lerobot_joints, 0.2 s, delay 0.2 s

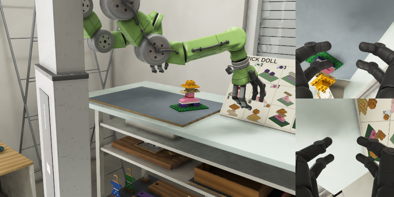R joints 10 -22 47 76 152 93 145, 523 -276 122, 40 -7 -92, 92 -4 40, 44, tips 18 -30 147, 18 30 146, -18 30 146, -18 -30 146. L joints 6 -25 48 90 134 129 -13, 448 240 165, 18 3 -98, 75 64 15, 44, tips 18 30 131, 18 -30 131, -18 -30 131, -18 29 131. Torso joints 787. Base. Camera -381 -1041 416, 49 83 -25, 86 -50 2
{"right_j1.pos": 10.2, "right_j2.pos": -21.9, "right_j3.pos": 47.3, "right_j4.pos": 76.2, "right_j5.pos": 152.3, "right_j6.pos": 93.1, "right_j7.pos": 145.2, "right_grip.pos": 35, "right_thumb_x.pos": 18.4, "right_thumb_y.pos": -29.9, "right_thumb_z.pos": 146.5, "right_index_x.pos": 18.4, "right_index_y.pos": 30.0, "right_index_z.pos": 146.3, "right_middle_x.pos": -18.4, "right_middle_y.pos": 30.0, "right_middle_z.pos": 146.3, "right_ring_x.pos": -18.4, "right_ring_y.pos": -29.9, "right_ring_z.pos": 146.3, "left_j1.pos": 6.5, "left_j2.pos": -24.8, "left_j3.pos": 47.6, "left_j4.pos": 90.3, "left_j5.pos": 133.6, "left_j6.pos": 128.6, "left_j7.pos": -12.8, "left_grip.pos": 35, "left_thumb_x.pos": 18.5, "left_thumb_y.pos": 30.2, "left_thumb_z.pos": 131.1, "left_index_x.pos": 18.4, "left_index_y.pos": -29.7, "left_index_z.pos": 130.6, "left_middle_x.pos": -18.4, "left_middle_y.pos": -29.9, "left_middle_z.pos": 130.7, "left_ring_x.pos": -18.4, "left_ring_y.pos": 29.4, "left_ring_z.pos": 131.2, "t1.pos": 787.4, "forward.pos": 0.0, "left.pos": 0.0, "turn_left.pos": 0.0}

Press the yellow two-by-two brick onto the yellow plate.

{"done": true}
